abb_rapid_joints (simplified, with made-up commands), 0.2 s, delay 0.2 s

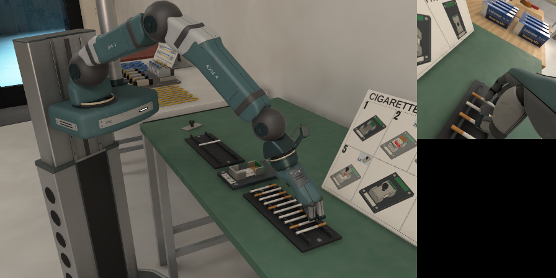R joints -4 60 73 20 38, 741 84 51, -10 37 -93, 86 -43 -26, 4, tips 17 33 106, 18 61 108, 7 44 74. Torso joints 744. Base. Camera 1107 -672 590, -61 69 -38, 76 64 -6
MoveAbsJ [-4.3,59.9,73.2,20.5,38.3], v10, fine, tool0;
g_MoveTo 4.1;
Set_thumb [17.0,33.0,106.0];
Set_index [18.2,60.6,108.0];
Set_middle [6.6,43.6,74.1];
Set_torso [743.6];
Set_base [0.0,0.0,0.0];

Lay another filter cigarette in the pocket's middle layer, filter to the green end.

MoveAbsJ [-3.4,63.4,68.9,19.6,37.1], v100, fine, tool0;
g_MoveTo 3.9;
Set_thumb [17.1,32.5,106.1];
Set_middle [6.6,43.7,73.6];
Set_base [0.1,0.0,0.0];
